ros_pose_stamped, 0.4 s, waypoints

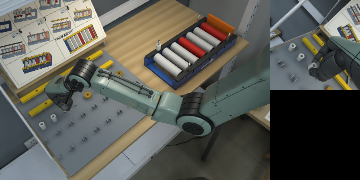R 374 583 53, 0 1 -100, 59 81 1, 3, tips 20 39 148, 22 71 150, 8 52 84, -13 48 74. Base. Camera -195 378 855, 60 -7 -80, -12 -99 -1
pose: {position: {x: 0.3737, y: 0.5830, z: 0.0534}, orientation: {x: -0.310, y: -0.951, z: -0.004, w: 0.000}}
gripper: {position: 0.0032}
thumb: {thumb_x: 0.0197, thumb_y: 0.0394, thumb_z: 0.1479}
index: {index_x: 0.0219, index_y: 0.0711, index_z: 0.1498}
middle: {middle_x: 0.0084, middle_y: 0.0523, middle_z: 0.0836}
ring: {ring_x: -0.0133, ring_y: 0.0483, ring_z: 0.0740}
base: {forward: 0.0000, left: 0.0000, turn_left: 0.000}

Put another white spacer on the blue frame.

pose: {position: {x: 0.3879, y: 0.5132, z: 0.0867}, orientation: {x: -0.317, y: -0.948, z: -0.005, w: -0.001}}
gripper: {position: 0.0000}
thumb: {thumb_x: 0.0205, thumb_y: 0.0474, thumb_z: 0.1459}
index: {index_x: 0.0229, index_y: 0.0621, index_z: 0.1470}
middle: {middle_x: 0.0084, middle_y: 0.0523, middle_z: 0.0770}
ring: {ring_x: -0.0133, ring_y: 0.0496, ring_z: 0.0691}
